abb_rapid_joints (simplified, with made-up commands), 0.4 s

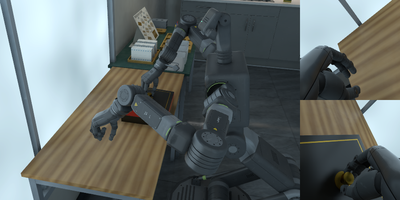R joints 132 50 -119 138 67 -47 55, 399 -97 111, 5 -1 -100, 73 68 3, 19, tips 14 30 126, 22 67 127, 4 61 128, -10 40 66, -22 39 60. L joints 137 84 -113 120 78 -70 38, 466 373 165, 0 0 -100, -100 0 0, 23, tips 16 -28 125, 24 -66 125, 6 -66 125, -10 -41 66, -21 -39 59. Torso joints 170. Base. Camera 146 1173 797, 17 -86 -49, -98 -21 2
T_ROB_R: MoveAbsJ [131.7,49.8,-118.6,137.8,66.8,-47.5,55.1], v10, fine, tool0;
T_ROB_R: g_MoveTo 18.8;
T_ROB_R: Set_thumb [14.4,30.1,125.9];
T_ROB_R: Set_index [22.0,66.7,127.5];
T_ROB_R: Set_middle [3.9,61.0,127.9];
T_ROB_R: Set_ring [-9.9,40.1,66.1];
T_ROB_R: Set_little [-21.5,39.4,59.5];
T_ROB_L: MoveAbsJ [137.4,84.1,-112.8,120.0,78.1,-70.0,37.9], v10, fine, tool0;
T_ROB_L: g_MoveTo 23.0;
T_ROB_L: Set_thumb [15.6,-27.7,124.6];
T_ROB_L: Set_index [23.8,-65.8,125.4];
T_ROB_L: Set_middle [6.3,-65.5,125.5];
T_ROB_L: Set_ring [-9.7,-40.7,66.2];
T_ROB_L: Set_little [-20.9,-39.4,59.2];
Set_torso [170.1];
Set_base [0.0,0.0,0.0];

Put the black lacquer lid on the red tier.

T_ROB_R: MoveAbsJ [140.6,58.5,-119.1,136.2,79.4,-52.2,47.4], v200, fine, tool0;
T_ROB_R: g_MoveTo 31.5;
T_ROB_R: Set_thumb [14.8,22.6,124.9];
T_ROB_R: Set_index [22.2,73.6,126.3];
T_ROB_R: Set_middle [4.9,70.1,126.6];
T_ROB_R: Set_ring [-9.9,40.2,66.2];
T_ROB_R: Set_little [-21.4,39.8,59.2];
T_ROB_L: MoveAbsJ [137.3,84.1,-112.9,119.9,78.0,-69.9,37.9], v10, fine, tool0;
T_ROB_L: g_MoveTo 22.7;
T_ROB_L: Set_thumb [15.5,-27.8,124.6];
T_ROB_L: Set_index [23.8,-65.6,125.3];
T_ROB_L: Set_middle [6.1,-65.0,125.4];
T_ROB_L: Set_ring [-9.8,-40.9,65.8];
T_ROB_L: Set_little [-21.4,-39.4,58.5];
